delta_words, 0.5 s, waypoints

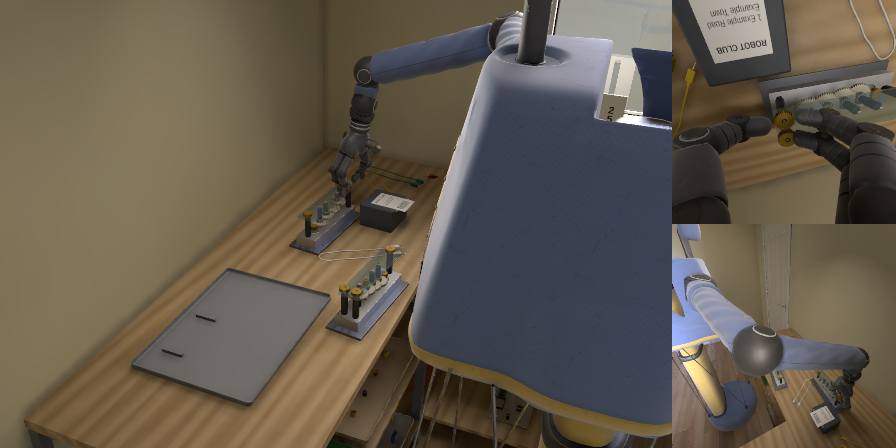R 47 1005 1985, -16 99 -3, -65 -13 -75, 26, tips 0 -26 159, 15 22 160, -15 22 160. Base. Camera 1127, 0 50 87, 100 -1 0

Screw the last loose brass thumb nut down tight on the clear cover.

R left 1 down 1 tipaway 6 ccw 52 tipright 7 close 4t500503499i500500500m500500500 B500500500
